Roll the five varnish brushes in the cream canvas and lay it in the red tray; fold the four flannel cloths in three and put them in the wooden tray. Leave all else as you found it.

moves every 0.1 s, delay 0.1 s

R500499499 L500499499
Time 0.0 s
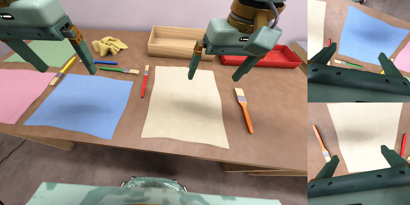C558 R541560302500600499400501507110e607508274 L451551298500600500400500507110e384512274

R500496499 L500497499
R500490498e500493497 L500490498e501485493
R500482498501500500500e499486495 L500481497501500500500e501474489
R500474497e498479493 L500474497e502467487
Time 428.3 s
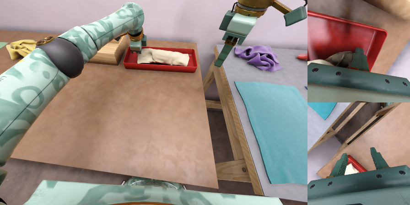C558 R556564327500600500444500417059e609519279 L484599387503594534509466594000e445548306

L512501499
L510501499
L511502498
L510502498
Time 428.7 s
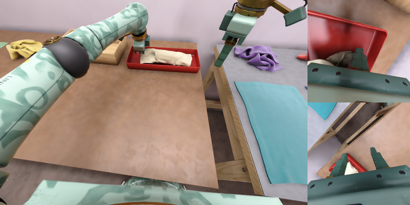C558 R556564327500600500444500417059e609519279 L488598387503594534509466593000e449548306

L509502498
L507502499
hold
hold
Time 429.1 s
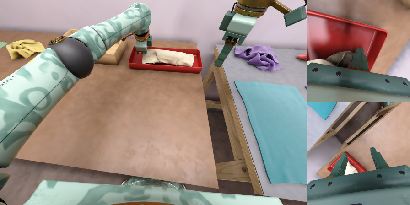C558 R556564327500600500444500417059e609519279 L491598387503594534509466593000e452547305

hold
hold
hold
L499500501
L496497503
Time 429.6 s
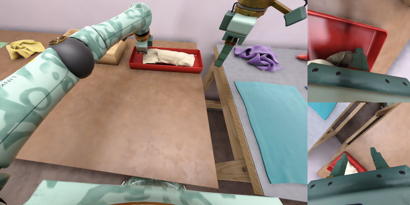C558 R556564327500600500444500417059e609519279 L491598387503594534509466594000e452547305

L492491503
L491482500500500500520
L491470497
L493461496500500500540e484479503
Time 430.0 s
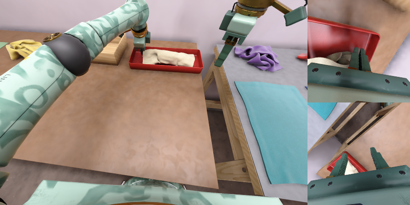C558 R556564327500600500444500417059e609519279 L487592387503594534509466594020e448544306

L496457495500500500530e489476502
L498459495
L500473497
hold
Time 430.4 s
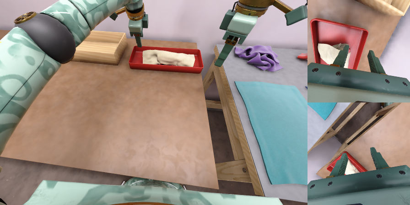C558 R556564327500600500444500417059e609519278 L486577385503594534509466593050e445537306

hold
hold
hold
hold
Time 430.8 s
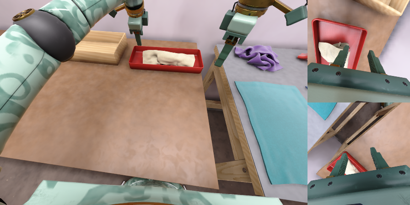C558 R556564327500600500444500417059e609519278 L486576385503594534509466594050e446536306

L500499499
hold
hold
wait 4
L502507502500500500472
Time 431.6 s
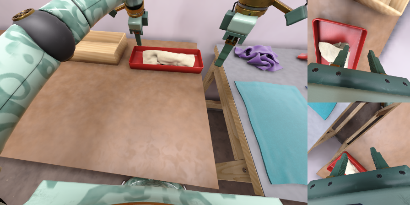C558 R556564327500600500444500417059e609519278 L486576385503594534509466594050e446536306

L505516504500500500460
L508523503500500500460
L507525500
L506527498
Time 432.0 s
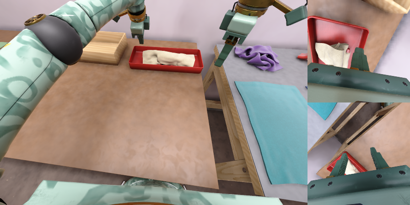C558 R556564327500600500444500417059e609519278 L488583386503594533509466594000e450540306

L504527497
L503525498
L502522499
L503513500
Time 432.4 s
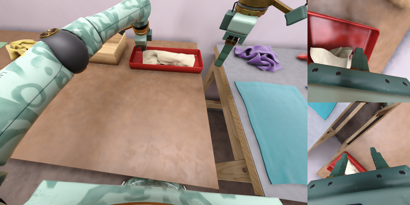C558 R556564327500600500444500417059e609519278 L490593386503594534509466594000e450544306

L504506499
L506500499
L508500499
L509499499
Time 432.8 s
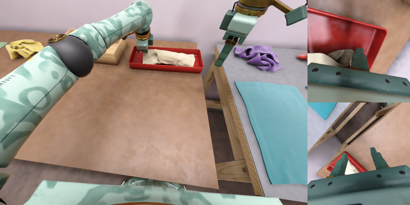C558 R556564327500600500444500417059e609519278 L492597386503594534509466594000e454546305

L510499498
L509499499
L509499499
L507499499
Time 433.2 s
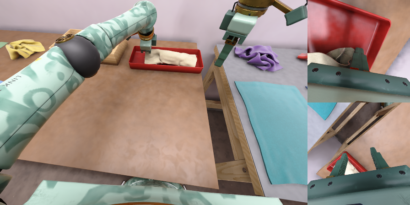C558 R556564327500600500444500417059e609519278 L495597386503594534509466594000e457546304

L506499499
hold
hold
hold
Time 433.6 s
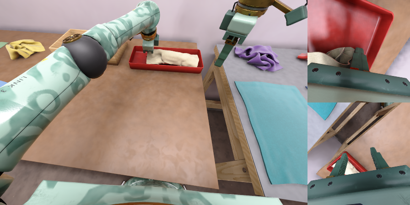C558 R556564327500600500444500417059e609519278 L498597386503594534509466594000e461545303

hold
hold
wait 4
L495498501
L489497502
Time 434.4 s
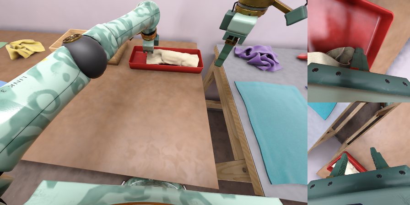C558 R556564327500600500444500417059e609519278 L497597386503594534509466594000e461545303

L482497500498500500500
L477498496496500500500
L474498490495500500500
L473498485496500500500e455501506
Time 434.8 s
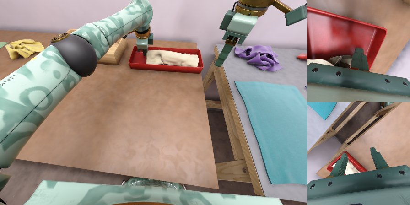C558 R556564327500600500444500417059e609519278 L488596385503595530509470595000e450546305

L474499485496500500500
L476500486495500501500
L481500491
L484500496498500500500
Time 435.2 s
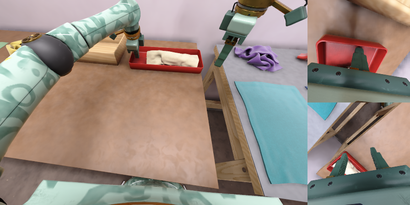C558 R556564327500600500444500417059e609519279 L479597380502597525509475596000e436547306

L484499498
L485499499
L486499500
L489499500
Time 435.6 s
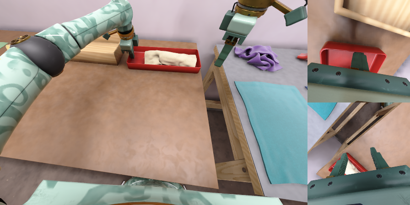C558 R556564327500600500444500417059e609519279 L473597379502597524509476597000e431547306

L493499500
hold
hold
hold
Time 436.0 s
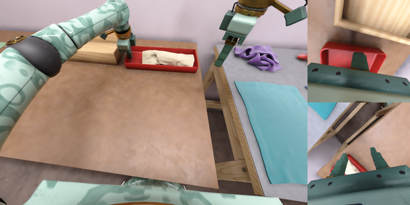C558 R556564327500600500444500417059e609519279 L471597380502597524509476597000e430547306

L501495499
L503490498
L505484497
L504480496
L502475495
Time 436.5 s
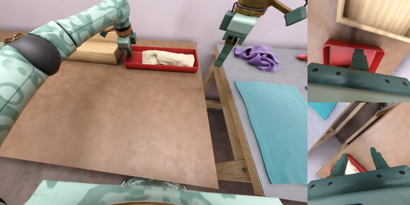C558 R556564327500600500444500417059e609519279 L472592379502597524509476597000e430544306

L499472492500499500510
L496469486498498500509
L493467480495497499514
L490468474494495499500
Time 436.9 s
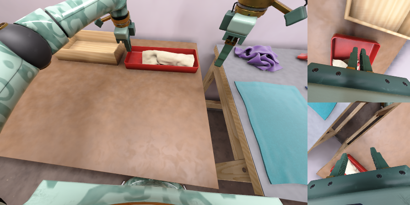C558 R556564327500600500444500417059e609519279 L472582375502597523508477597008e427540305

L488470470493494500508e480478494
L487474466492494500500e478479493
L486477464491494500506e478479491
L485482462491494500500
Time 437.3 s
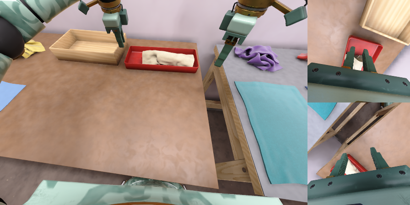C558 R556564327500600500444500417059e609519279 L467569362501599513499487599027e416530302

L485484460492494500503
L485489459493495500500
L485492461493496500500
L486496466495497500500
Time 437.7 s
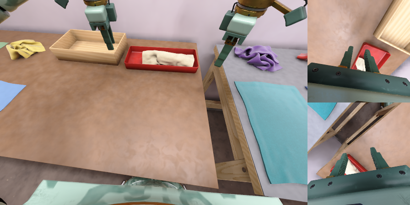C558 R556564327500600500444500417059e609519279 L460564346500600503492497600030e405524296

L489499472
L494501483
L498500493
hold
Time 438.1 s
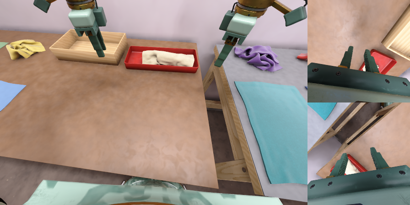C558 R556564327500600500444500417059e609519279 L456564336500600500490500599030e399523293

hold
R500498499 L500499499
R500493499e499493498 L500494498e501493498
R500485498e498484495 L500485498e502483495
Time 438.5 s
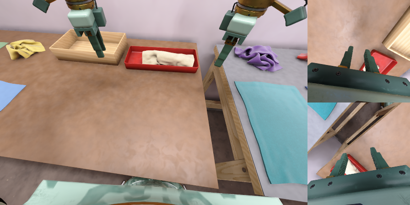C558 R556564327500600500444500417059e609519279 L456564336500600500490500599030e399523293

R499477497501500500500e496476493 L500476498501500500500e504474493
R500472498e495473493 L500472497e504471491
R500472499e494473493 L499472499e505472492
R500474499e494474494 L499474499e505474493
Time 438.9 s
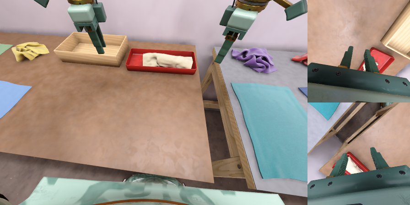C558 R556561331500600501444501417059e607516280 L457561340500600501490499599030e401519294

R500478500e495477494 L500478500e505477494
R500479500e495478495 L500478500e505477494
R500480500e495479496 L500480500e505478495
R500484500500500500500e495483497 L500485500500500500500e505482496
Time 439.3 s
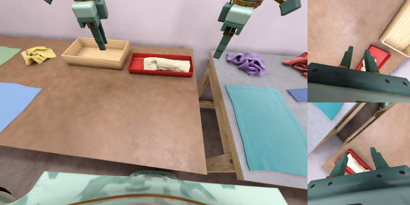C558 R556562336500600501444500417059e605516283 L457562345500600500489500599030e404519296

R500492501e497490499 L500493501499500500500e504490498
R500499501
L500501500
R500499500500500500500
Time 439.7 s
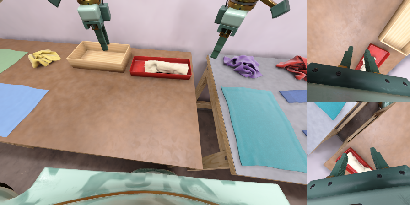C558 R556565339500600500444500417059e604519285 L457565348500600499489501599030e405522299

R500497499
hold
B500501500
B500505500
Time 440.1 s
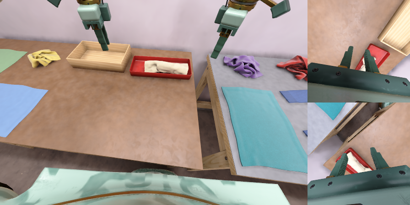C558 R556565339500600500444500417059e604519285 L457565348500600500490500599030e405522298

B499510499
B498515499
B498520499
B498525498
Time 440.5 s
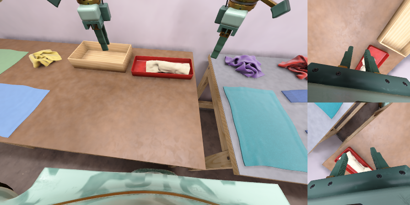C558 R556565339500600500444500417059e603519285 L457565348500600500490500599030e404522298

B498530498
B497535498
B496539497
B496543497
